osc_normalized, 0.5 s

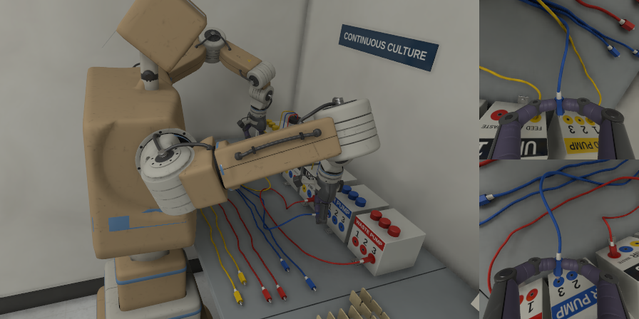R 449 -134 76, 8 18 -98, 40 90 20, 6, tips 0 -12 130, 0 10 131. L 447 339 77, 5 23 -97, -34 92 20, 6, tips 0 12 130, 0 -11 131. Base. Camera -58 -775 635, 34 82 -46, 94 -34 7

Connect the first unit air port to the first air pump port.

[0.129, 0.220, -0.011, 0.095, -0.025, 0.515, 1.00, 0.000, 0.000, 0.000, 0.000, 0.000, 0.000, 0.132, -0.276, -0.011, 0.079, 0.164, -0.401, 1.00, 0.000, 0.000, 0.000, 0.000, 0.000, 0.000, 0.000, 0.000, 0.000]
